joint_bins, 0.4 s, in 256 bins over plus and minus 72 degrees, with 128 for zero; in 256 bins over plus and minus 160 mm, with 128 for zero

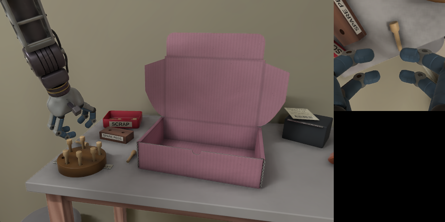R joints -10 21 129 -38 9 -97, 819 62 823, 40 -3 -92, -74 59 -34, 33, tips 19 -27 131, 18 22 130, -18 22 131, -18 -22 131. Torso joints 296. Camera 140 -336 1130, 93 17 -31, 18 -98 1

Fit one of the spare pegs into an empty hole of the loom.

134 127 134 107 112 139 46 128 131 128 128 125 128 128 125 128 128 131 128 128
